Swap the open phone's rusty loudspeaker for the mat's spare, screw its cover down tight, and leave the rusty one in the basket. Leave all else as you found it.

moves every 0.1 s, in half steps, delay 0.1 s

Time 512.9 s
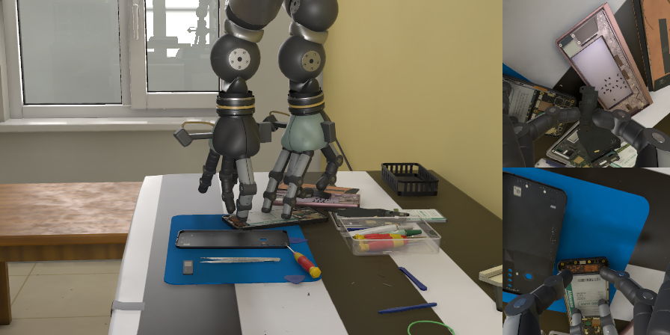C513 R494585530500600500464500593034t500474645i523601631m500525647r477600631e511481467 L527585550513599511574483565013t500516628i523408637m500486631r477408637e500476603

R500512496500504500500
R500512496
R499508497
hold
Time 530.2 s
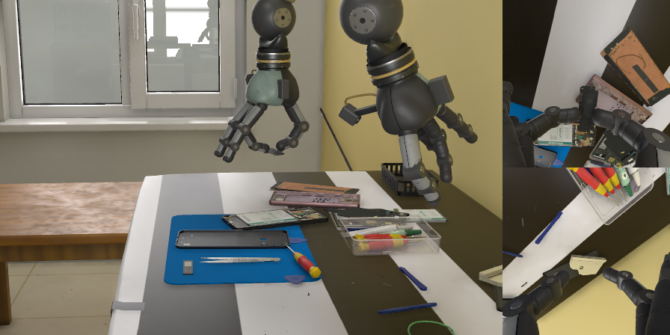C513 R557562479540591506545474585038t500471645i523598634m500526647r477602629e504466409 L510571568501600501593499536013t500516628i523409638m500486631r477409638e485465628

R409504500495482513500t500501500i500504496m500501500r500500499e494496489
R400504499493482512500e497492492
R395502501492480514500t500499500r500504496e499496497
R393504500494478515500r500504496e497498497
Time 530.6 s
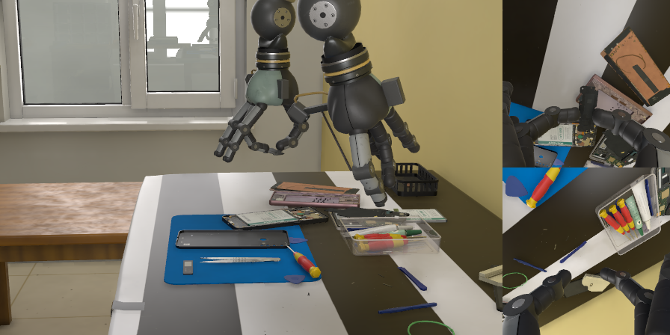C513 R540563479532594507537481591036t500472645i523597634m500526646r477599632e503465407 L510571568501600501593499536013t500516628i523409638m500486631r477409638e485465628

R395506501494480515500
R398504500494480515500i500504497
R395504501493480517500
R393504500491480516500
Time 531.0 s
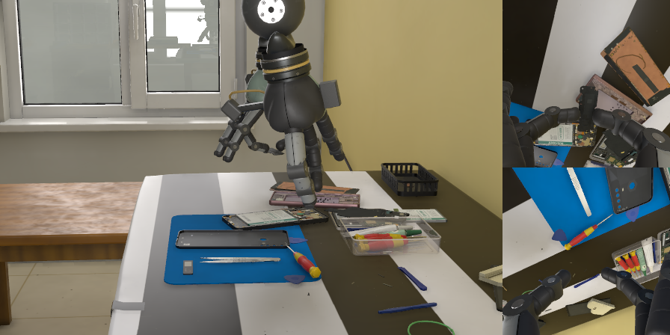C513 R517564479521598507523488597038t500471645i523597634m500527646r477599632e503465407 L510571568501600501593499536013t500516628i523409638m500486631r477409638e485465628

R393506500492478514500i500504496r500504496e514504528
R397506502494478515500e519486541
R399504502494480515500i500504497e523488543
R403508502494482515500i500503498r500504496e518508545
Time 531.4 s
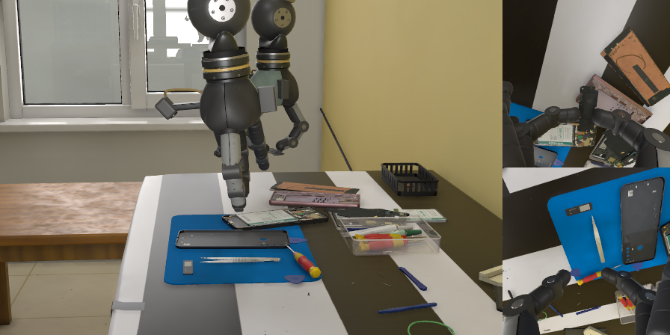C513 R494565480510599504508495600038t500471645i523599632m500527646r477599633e506466413 L510571567501600501593499536013t500516628i523409638m500486631r477409638e485465628

R419526500495486511500i500503497
R442542499496488509500
R468548499i500502498r500504496
R487548499499498502500
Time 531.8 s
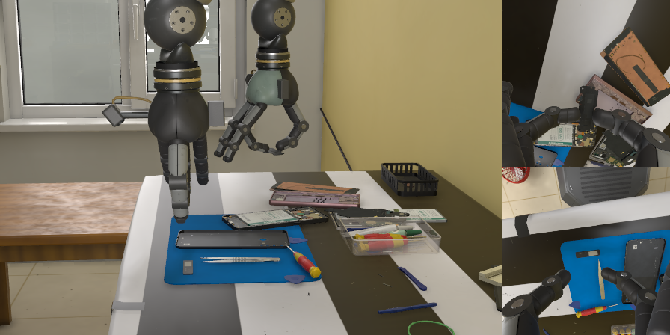C513 R476571480501600500497500600038t500471645i523600631m500527646r477598633e509471421 L510571568501600500593499536013t500516628i523409638m500486631r477409638e485465628

R496540498
R500528500r500504496
R499514497
hold
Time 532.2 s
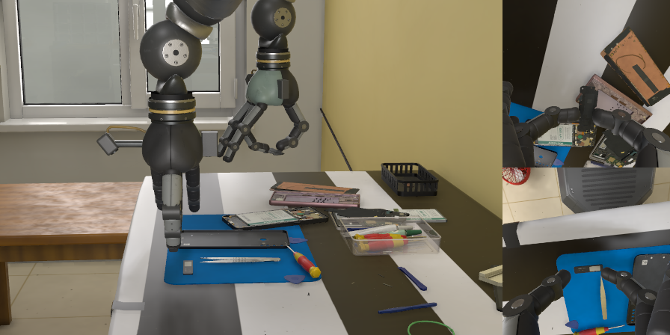C513 R475579480500600500496500600038t500471645i523601631m500527646r477598633e507478421 L510571568501600501593499536013t500516628i523409638m500486631r477409638e485465628

R498498499
Rr500504496
hold
Rr500506494
R504504502
R515514506500498500500
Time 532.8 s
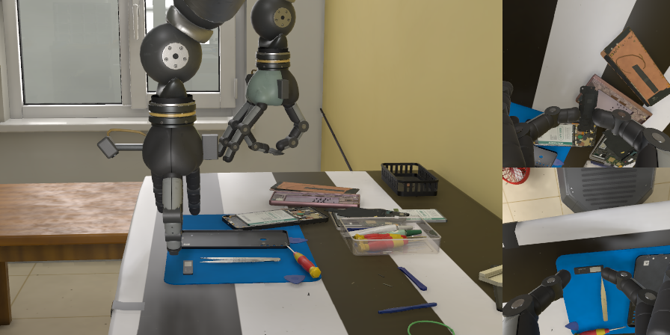C513 R475580480500600500496500600038t500471645i523601630m500527646r477598633e507478421 L510571568501600500593499536013t500516628i523409638m500486631r477409638e485465628

R518518508500496500500r500504496
R515516506
R509510504
hold
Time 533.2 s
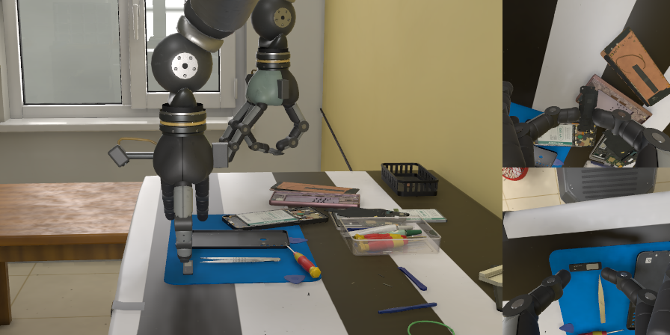C513 R478583481500600500494500600038t500471645i523601630m500527646r477599633e507480421 L510571568501600500593499536013t500516628i523409638m500486631r477409638e485465628

hold
Rr500504496
hold
R498506499
R498516499500498500500
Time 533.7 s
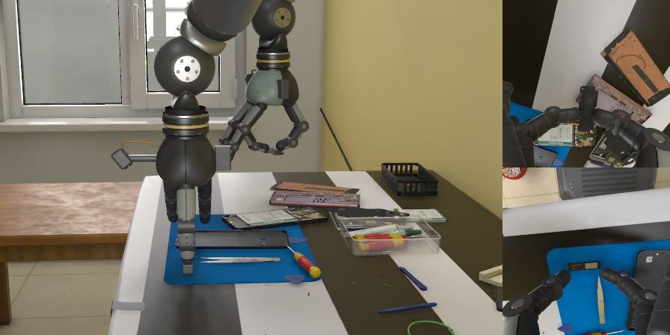C513 R479584481500600500494500600038t500471645i523601630m500527646r477598633e507480421 L510571568501600500593499536013t500516628i523409638m500486631r477409638e485465628

R497518497r500504496
R499516497e499504502
R498510499
hold
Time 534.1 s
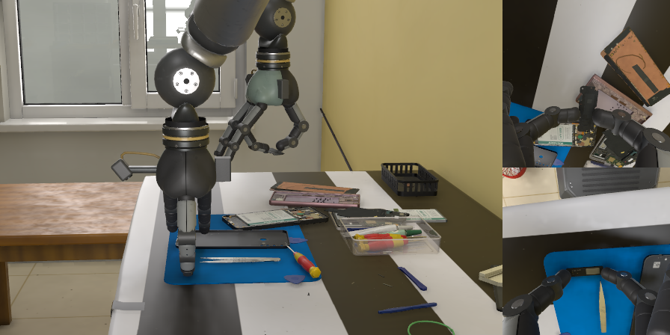C513 R479588481500600500493500600037t500471645i523601630m500526646r477598633e506482422 L510571568501600501593499536013t500516628i523409638m500486631r477409638e485465628

Rr500504496
hold
Rt500501500m500502501
hold
Rr500504496
hold
L499498497
Rm500503501
Rr500504496 L498498499
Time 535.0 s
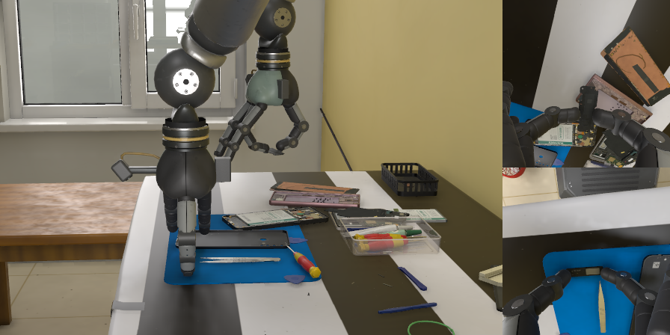C513 R479588481500600500493500600037t500471645i523601630m500526646r477597634e506482421 L510571567501600500593499536013t500516628i523409638m500486631r477409638e485465628

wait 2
R498502499
Rr500504497
Rm500504502
hold
Rr500504496
hold
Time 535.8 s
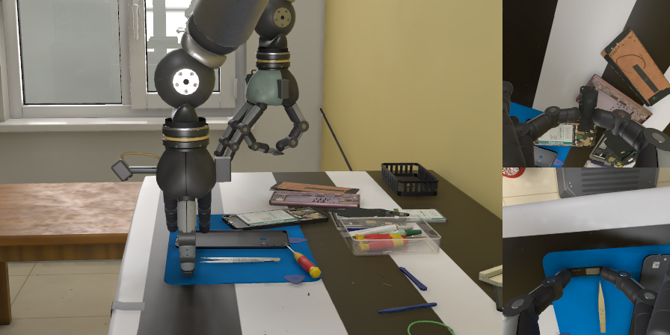C513 R479588481500600500493500600037t500471645i523601630m500526647r477600632e506482421 L510571567501600500593499536013t500516628i523409638m500486631r477409638e485465628

Rt500502500i500501499m500500501
Rt500505500m500495500
hold
Rt500505500m500495500
Rt500502499m500496499
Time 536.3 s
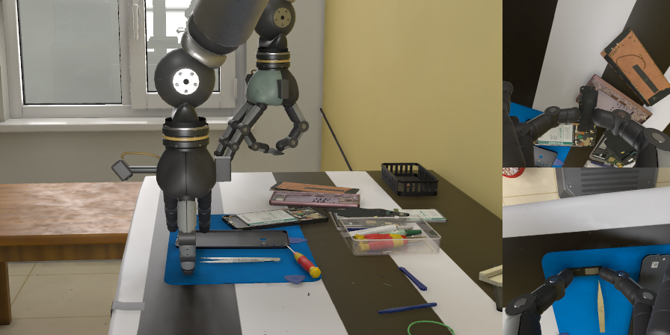C513 R479588482500600500493500600031t500475645i523601631m500524647r477599633e506482421 L510571568501600500593499536013t500516628i523409638m500486631r477409638e485465628

Rt500507498i500499500m500489497r500502498
Rt500511496i500496503m500482494r500498501
Rt500513496i500494505m500481493r500495504
Ri500495504r500495504
Ri500496503r500497502
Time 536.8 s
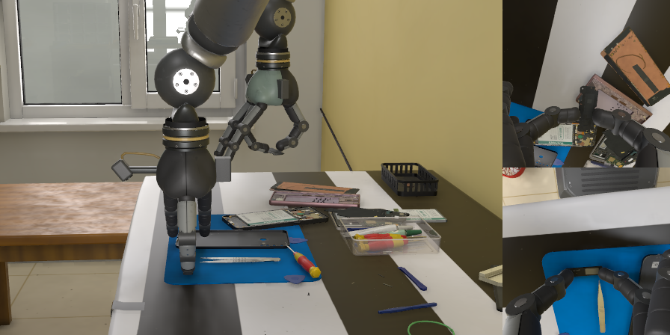C513 R479588482500600500493500600030t500475645i523593637m500523646r477592638e506482421 L510571567501600500593499536013t500516628i523409638m500486631r477409638e485465628

Rr500498501
Ri500497502r500498501
Rr500496502
Rr500495503
Ri500499501r500494503
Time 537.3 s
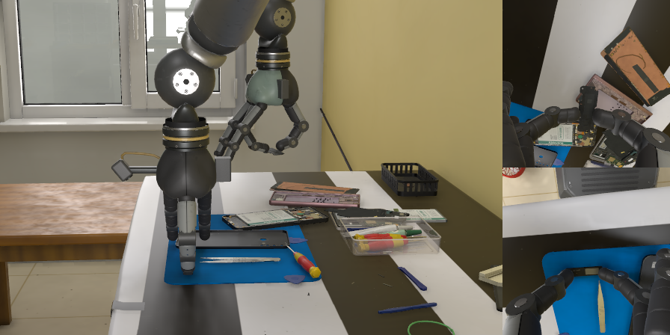C513 R479588482500600500493500600030t500475645i523589640m500523646r477588640e506482421 L510571567501600500593499536013t500516628i523409638m500486631r477409638e485465628

hold
Rr500496502
Rr500496502
R498494499
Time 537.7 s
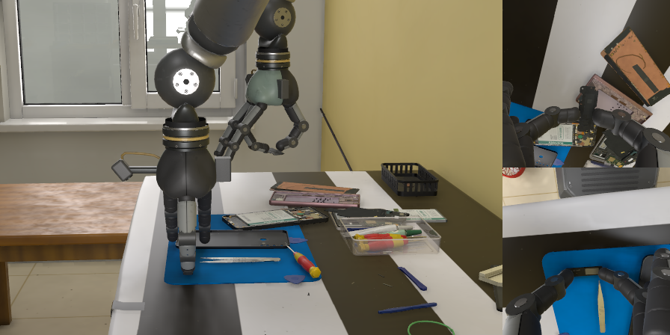C513 R479588482500600500493500600030t500475645i523587641m500523646r477582644e506482421 L510571567501600500593499536013t500516628i523409638m500486631r477409638e485465628

R501482503500498500500
R505472519500494500500r500497501
R509468539500490500500
R518476564498486499500
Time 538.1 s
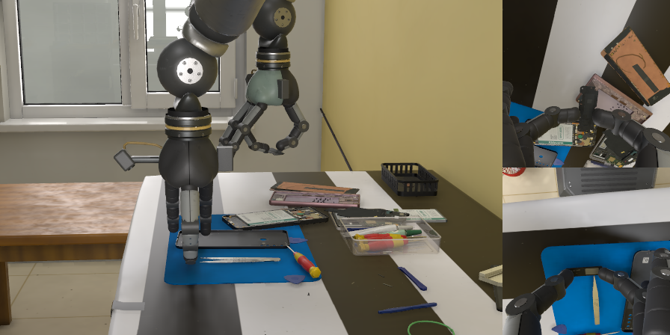C513 R480583486500600500489500599030t500475645i523587641m500523646r477578645e509479426 L510571567501600501593499536013t500516628i523409638m500486631r477409638e485465628

R524488582498484499500
R526496592500484500500
R529498595500484500500e512494588
R528498592501484498500
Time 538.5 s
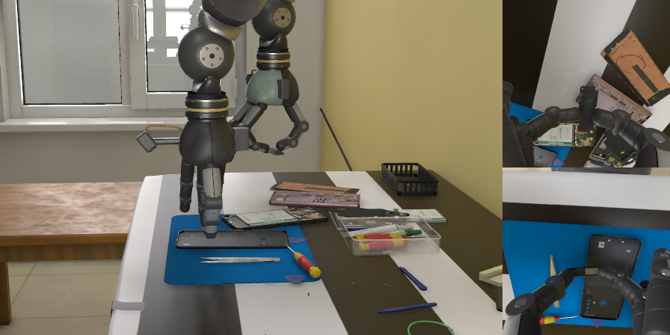C513 R485581502500600500479500598030t500475645i523587641m500523646r477577645e512479439 L510571568501600501593499536013t500516628i523409638m500486631r477409638e485465628

R526498587501486498500
R522500575500488500500
R520502565502490501500
R516508550503492499500
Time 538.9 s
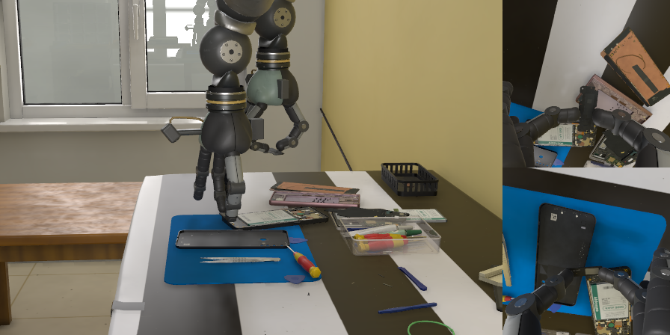C513 R491582521500600499469501595030t500475645i523587641m500523646r477577645e512478457 L510571568501600500593499536013t500516628i523409638m500486631r477409638e485465628

R511512540501494498500
R507510529500496500500
R506508518
R501504507501498498500
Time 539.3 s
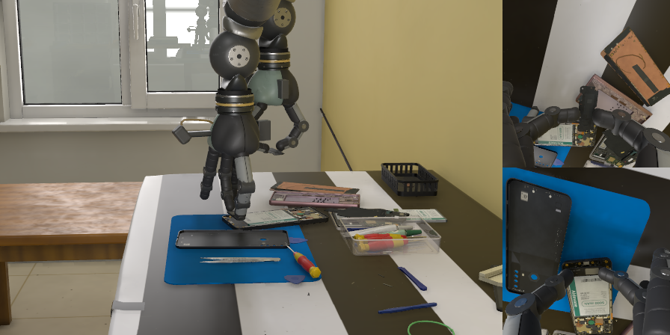C513 R494584529500600499465500594030t500475645i523587641m500523646r477577645e511480465 L510571568501600500593499536013t500516628i523409638m500486631r477409638e485465628

R498500499
hold
hold
hold
hold
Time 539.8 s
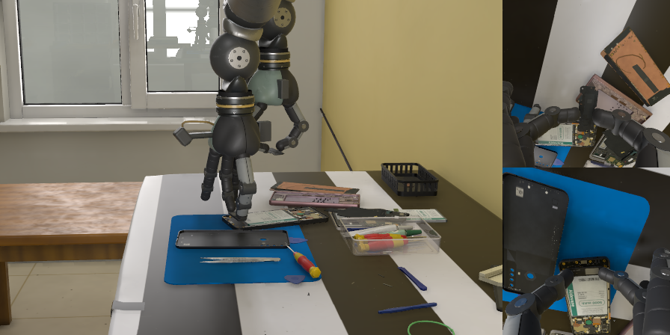C513 R494584530500600500464500593030t500475645i523587641m500523646r477577645e510480466 L510571568501600500593499536013t500516628i523409638m500486631r477409638e485465628

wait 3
R499504497
R499510497
hold
hold
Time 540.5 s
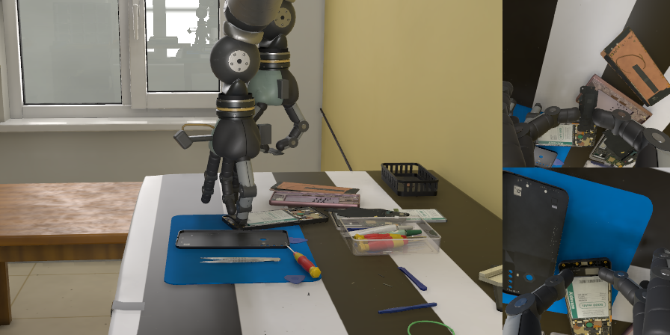C513 R494586529500600500464501593030t500475645i523587641m500523646r477577645e510481466 L510571568501600500593499536013t500516628i523409638m500486631r477409638e485465628

hold
R496498500502498501500
hold
hold
hold
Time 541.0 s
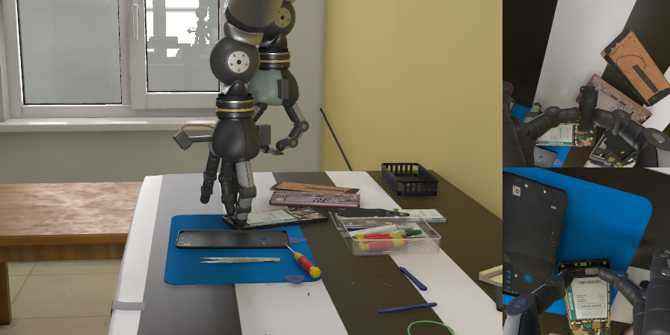C513 R494586530500600500463500593030t500475645i523587641m500523646r477577645e510481466 L510571568501600500593499536013t500516628i523409638m500486631r477409638e485465628

R498502499
R498504499
R498504499
R498502499
R498502499
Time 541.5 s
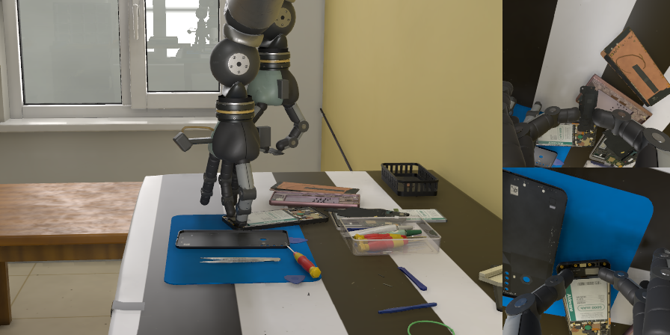C513 R494587530500600500463500593030t500475645i523587641m500523646r477577645e510482466 L510571568501600500593499536013t500516628i523409638m500486631r477409638e485465628

R498502499
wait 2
Rt500511496i500503498m500483494r500503499
Rt500506498i500508494m500490497r500512494
Rt500501500i500514489m500499500r500518489
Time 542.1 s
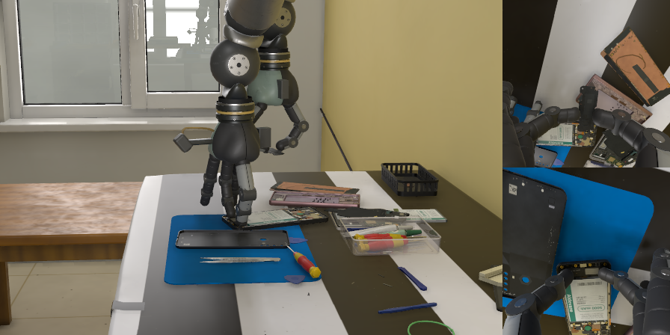C513 R494587530500600500463500593030t500475645i523588641m500523646r477579645e510482466 L510571568501600500593499536013t500516628i523409638m500486631r477409638e485465628

Rt500498500m500503500r500520487
Rr500514490
Rm500504501r500509493
Ri500506495m500504501r500503497
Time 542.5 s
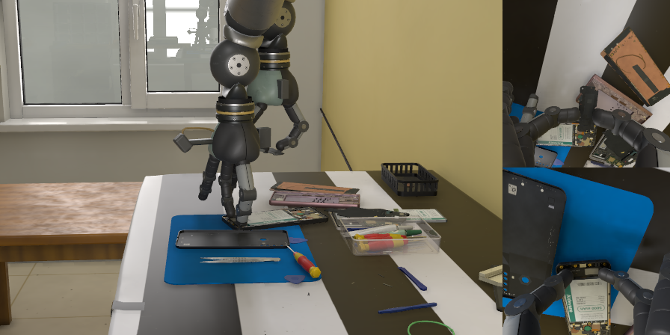C513 R494587530500600500463500593031t500474645i523597634m500523646r477601631e510482466 L510571568501600500593499536013t500516628i523409638m500486631r477409638e485465628

Rm500505501
Rt500498501
R496498498m500505502
R496494498m500506502
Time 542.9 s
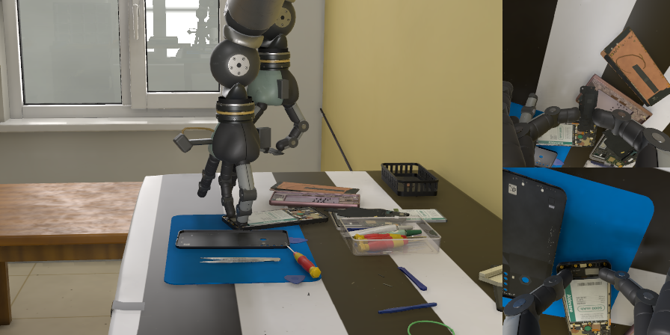C513 R494587530500600500463500593033t500473645i523602630m500524646r477602629e510482466 L510571568501600500593499536013t500516628i523409638m500486631r477409638e485465628

R498492499
R498492499
R499492497t500501500m500501500e502490505
Rm500499499
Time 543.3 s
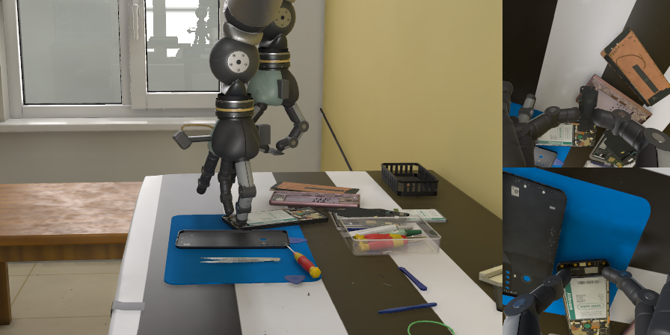C513 R493586530500600500463500593039t500472645i523603629m500528648r477602629e510481466 L510571568501600500593499536013t500516628i523409638m500486631r477409638e485465628

Rm500497499
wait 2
Rt500505500m500497500
Rt500506500m500495500
Rt500506500m500495500
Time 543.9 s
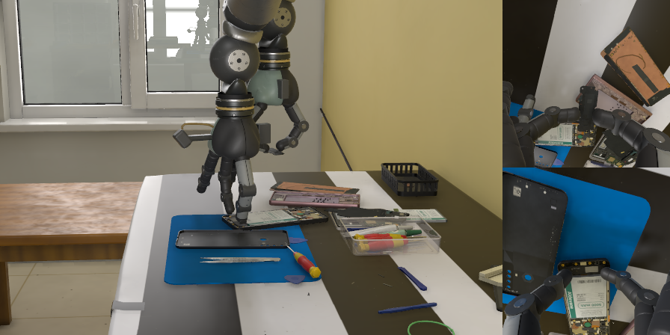C513 R494585530500600500463500593034t500474645i523603629m500525647r477602629e510480467 L510571568501600500593499536013t500516628i523409638m500486631r477409638e485465628

Rt500505500m500495500
Rt500503499m500497499
Rt500507498i500498501m500491497r500497503
Rt500501500i500500499m500499500r500501500
